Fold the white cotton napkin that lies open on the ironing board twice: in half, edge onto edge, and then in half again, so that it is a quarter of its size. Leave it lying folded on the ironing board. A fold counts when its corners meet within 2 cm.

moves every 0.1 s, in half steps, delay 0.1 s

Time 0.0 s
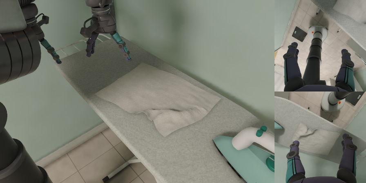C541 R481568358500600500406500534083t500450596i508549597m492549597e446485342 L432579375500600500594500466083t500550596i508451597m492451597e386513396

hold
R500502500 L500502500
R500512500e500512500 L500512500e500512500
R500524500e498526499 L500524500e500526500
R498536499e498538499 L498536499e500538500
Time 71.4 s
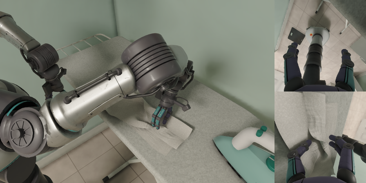C541 R511627354470588464442453434035t500477596i508523597m492523597e504556328 L432622375500600500594500466083t500550596i508451597m492451597e386556396

R488504486
R490502484
R490500484
R491496483
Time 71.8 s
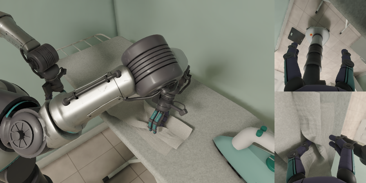C541 R508628350470589465442454433035t500477596i508523597m492523597e504555325 L432622375500600500594500466083t500550596i508451597m492451597e386556396

R494494482499500502500
R494492482
R494492482
R494492482
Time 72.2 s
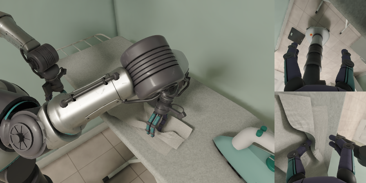C541 R507626347469588465443453433035t500477596i508523597m492523597e504554322 L432622375500600500594500466083t500550596i508451597m492451597e386556396

R495494483
R497496490
hold
hold
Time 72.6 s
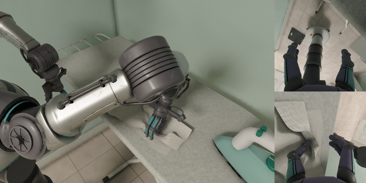C541 R506625344469588465443453433035t500477596i508523597m492523597e504552319 L432622375500600500594500466083t500550596i508451597m492451597e386556396

R507502498501502498500
R514506496
R516508492500502497500
R515506491498502499500
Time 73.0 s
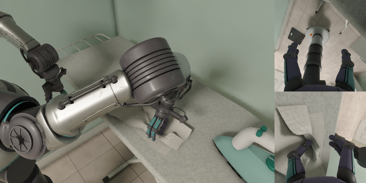C541 R508626344469589465442454433035t500477596i508523597m492523597e504553319 L432622375500600500594500466083t500550596i508451597m492451597e386556396

R514502488500504500500
R513500487
R513500487500504500500
R514498486500504500500
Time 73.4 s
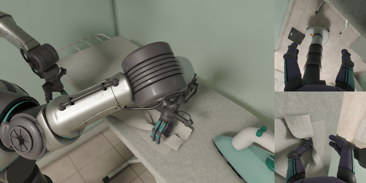C541 R511627341469589466440454435035t500477596i508523597m492523597e505554317 L432622375500600500594500466083t500550596i508451597m492451597e386556396

R513496487500504500500
R510498487500504500500
R506498492
hold
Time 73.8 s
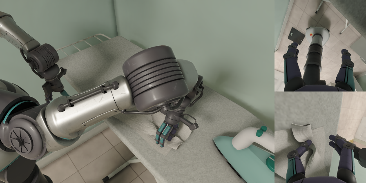C541 R514627339468589467438454437035t500477596i508523597m492523597e505554315 L432622375500600500594500466083t500550596i508451597m492451597e386556396

hold
hold
R502490501500502500500
R503478505500504500500
R511474511501506498500
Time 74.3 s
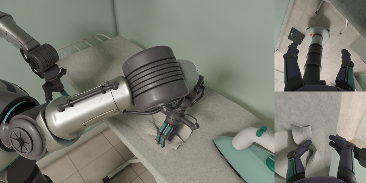C541 R514625339467589467437454437035t500477596i508523597m492523597e505553315 L432622375500600500594500466083t500550596i508451597m492451597e386556396

R519476518501506498500
R527486521502506497500
R530494524504506495500
R525500520505506497500
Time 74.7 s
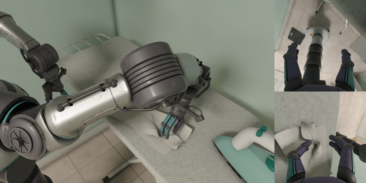C541 R518621342467589469434455439035t500477596i508523597m492523597e505553317 L432622375500600500594500466083t500550596i508451597m492451597e386556396

R519500515
R511500509501502498500
hold
hold
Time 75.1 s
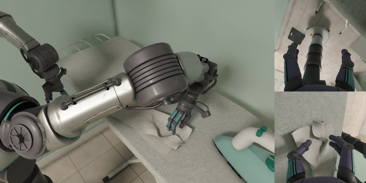C541 R522621346468591472432458440035t500477596i508523597m492523597e505555319 L432622375500600500594500466083t500550596i508451597m492451597e386556396

hold
R495510496499500502500
R489522494
R485528490498502503500
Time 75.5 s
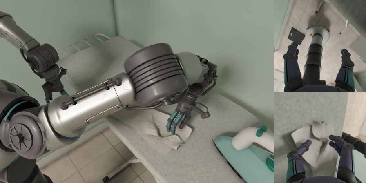C541 R521624345468590472432457441035t500477596i508523597m492523597e506556319 L432622375500600500594500466083t500550596i508451597m492451597e386556396

R485528490
R487518487
R488506483
R489500481
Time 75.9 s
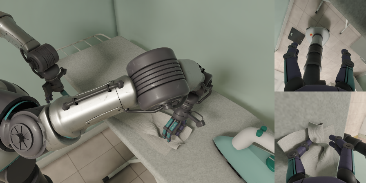C541 R519628343466590471432456442035t500477596i508523597m492523597e506557319 L432622375500600500594500466083t500550596i508451597m492451597e386556396

R492496481
R494492482499502502500
R494490482
R494490482500502500500
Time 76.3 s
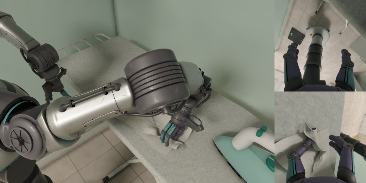C541 R517626338466589471432455443035t500477596i508523597m492523597e506555314 L432622375500600500594500466083t500550596i508451597m492451597e386556396

R495490481500504500500
R494492482500504500500
R494494482
R496496489500502500500
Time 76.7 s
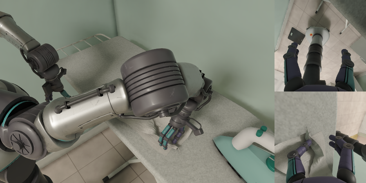C541 R516625335465589472430455444035t500477596i508523597m492523597e505553311 L432622375500600500594500466083t500550596i508451597m492451597e386556396

R498498496
hold
hold
R499500502505500491500t500504500i500497500m500497500e497496488
R499504502510500485500t500505500i500495500m500495500
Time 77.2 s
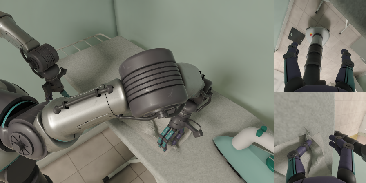C541 R515625334465590473430456444035t500477596i508523597m492523597e504552309 L432622375500600500594500466083t500550596i508451597m492451597e386556396

R500506500514500483500t500505500
R500504500515500481500t500505500i500495500m500495500e481470498
R500504500516500480500t500505500i500495500m500495500e477462510
R500504500515500481500t500505500i500495500m500495500e476464514
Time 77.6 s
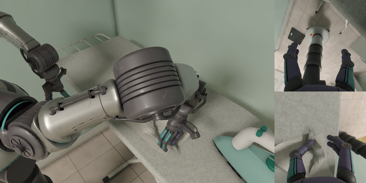C541 R515626335476595481425470441025t500482596i508518597m492518597e502549308 L432622375500600500594500466083t500550596i508451597m492451597e386556396

R500504500515500481500t500505500i500495500m500495500e477470513
R500504500515500481500t500505500i500495500m500495500e479472511
R500502500515500481500t500505500i500495500m500495500
R500502500515500481500t500505500i500495500m500495500e482480506
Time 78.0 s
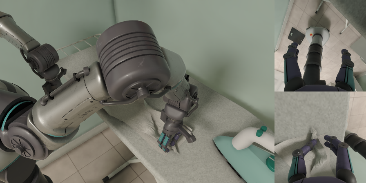C541 R516627335492599493422489439012t500489596i508512597m492512597e496541311 L432621375500600500594500466083t500550596i508451597m492451597e386556396

R502504501515500481500t500505500i500495500m500495500
R502502501514500483500t500505500i500495500m500495500
R502500501509498489500t500505500i500495500m500495500
R502500501t500505500i500495500m500495500
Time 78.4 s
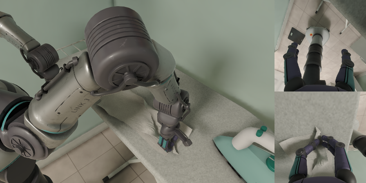C541 R516627335504600502422505438002t500494596i508507597m492507597e494538312 L432622375500600500594500466083t500550596i508451597m492451597e386556396

R503500502501500498500t500505500i500495500m500495500
R503500502t500505500i500495500m500495500
R503500502i500494499m500494499
R503500502t500506497i500495498m500495498
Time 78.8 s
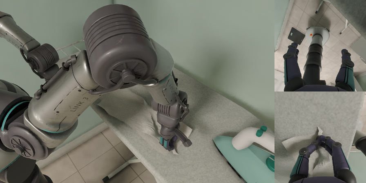C541 R517628336506600504422507438000t500498597i508503598m492503598e493538312 L432622375500600500594500466083t500550596i508451597m492451597e386556396

Rt500511494i500491496m500492496
R502498501t500514492i500489494m500489494
Rm500490495
hold
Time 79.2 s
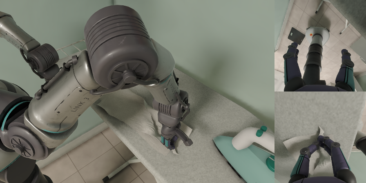C541 R517627336506600504422507438000t500500596i508501597m492501597e494538312 L432622375500600500594500466083t500550596i508451597m492451597e386556396

Rt500510494i500492496
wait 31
R494492501498506503500
R489482501498512506500e487486507
R486476502498516506500e480480512
